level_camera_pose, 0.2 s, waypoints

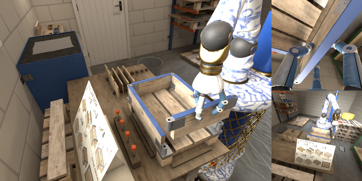R 218 390 383, 5 99 -11, 37 -13 -92, 39, tips 0 -15 150, 29 16 146, -29 16 146. Base. Camera 823, -3 60 80, 100 4 0
R555598346505599489537487408039t500500500i500500500m500500500 B500500500

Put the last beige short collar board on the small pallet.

R555600346505599489537487408024t500513494i495492498m505492498
